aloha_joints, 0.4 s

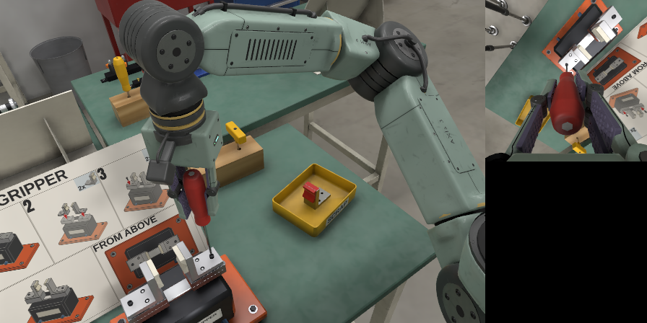R joints 31 116 -62 102 124 -108 138, 583 193 295, -1 1 -100, 82 57 0, 26. Torso joints 616. Base. Camera 249 362 697, 59 -45 -67, -66 -74 -8
[0.544, 2.029, -1.088, 1.773, 2.157, -1.891, 2.412, 0.22, 0.616, 0.000, 0.000, 0.000]

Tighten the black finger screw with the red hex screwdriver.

[0.492, 1.951, -1.038, 1.770, 2.103, -1.973, 1.599, 0.15, 0.617, 0.000, 0.000, 0.000]
